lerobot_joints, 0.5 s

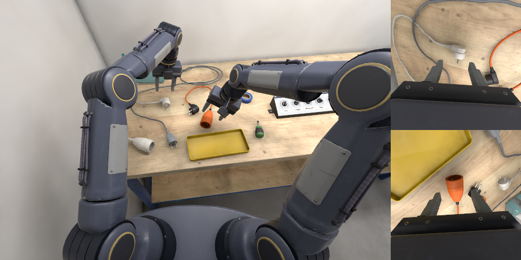R joints -19 31 -6 98 0 41 30, 509 -66 92, 18 33 -93, 27 89 37, 66. L joints -13 61 6 39 -35 93 34, 634 137 111, -5 20 -98, 25 -95 -21, 56. Torso joints 525. Camera 47 0 628, 58 1 -82, 1 -100 0
{"right_j1.pos": -18.6, "right_j2.pos": 31.0, "right_j3.pos": -6.2, "right_j4.pos": 97.8, "right_j5.pos": 0.1, "right_j6.pos": 41.1, "right_j7.pos": 29.6, "right_grip.pos": 60, "left_j1.pos": -12.8, "left_j2.pos": 61.0, "left_j3.pos": 6.3, "left_j4.pos": 39.4, "left_j5.pos": -34.7, "left_j6.pos": 92.7, "left_j7.pos": 34.1, "left_grip.pos": 51, "t1.pos": 525.0}

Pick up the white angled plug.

{"right_j1.pos": -23.7, "right_j2.pos": 32.8, "right_j3.pos": -9.4, "right_j4.pos": 97.2, "right_j5.pos": -4.6, "right_j6.pos": 41.0, "right_j7.pos": 34.7, "right_grip.pos": 60, "left_j1.pos": -12.6, "left_j2.pos": 66.3, "left_j3.pos": 5.1, "left_j4.pos": 34.5, "left_j5.pos": -36.5, "left_j6.pos": 91.3, "left_j7.pos": 30.5, "left_grip.pos": 51, "t1.pos": 525.0}
